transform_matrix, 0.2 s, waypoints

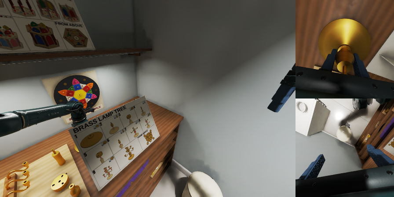R 349 -401 416, -1 0 -100, 0 100 0, 110. L 548 395 65, 0 -1 -100, -55 -84 0, 41. Base. Head 1 29. Camera 120 1 566, 87 2 -49, 2 -100 0
right matrix: -1.000 0.000 -0.014 0.349 0.000 1.000 -0.002 -0.401 0.014 -0.002 -1.000 0.416; gripper: 0.110
left matrix: 0.835 -0.550 0.003 0.548 -0.550 -0.835 -0.006 0.395 0.006 0.003 -1.000 0.065; gripper: 0.041
base: 0.000 0.000 0.000
head: 0.017 0.509

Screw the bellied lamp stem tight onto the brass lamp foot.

right matrix: -1.000 0.000 0.000 0.349 0.000 1.000 0.000 -0.400 0.000 0.000 -1.000 0.417
left matrix: 0.439 -0.898 0.008 0.549 -0.898 -0.439 -0.009 0.395 0.011 -0.003 -1.000 0.065; gripper: 0.031
base: 0.000 0.000 0.001
